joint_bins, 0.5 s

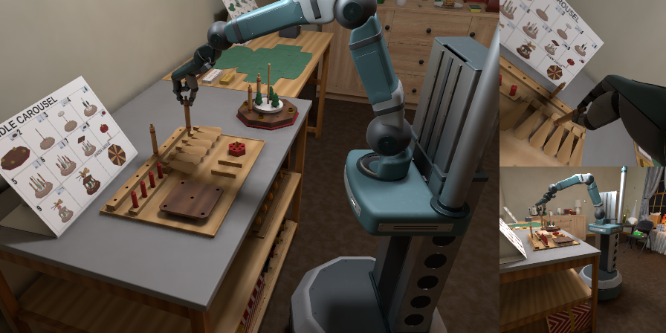R joints 20 17 95 29 0, 626 -186 970, 3 -1 -100, 94 -34 3, 3, tips 15 34 124, 16 59 125, 7 45 63. Torso joints 474. Base. Camera 423 937 1486, 1 -83 -56, -100 -1 -1

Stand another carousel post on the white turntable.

167 90 167 127 128 0 128 128 128 128 128 128 128 128 128 128 128 128 128
